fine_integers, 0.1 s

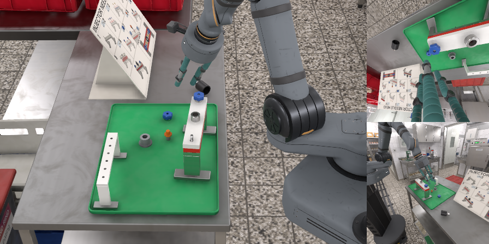R 624 -47 189, 44 -5 -90, -77 50 -41, 38. Camera -260 906 1090, 53 -56 -63, -74 -67 -3
62389,-4686,18890,-13608,23837,-3793,3824

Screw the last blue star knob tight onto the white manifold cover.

63530,-4688,18590,-16579,21547,-4910,3826
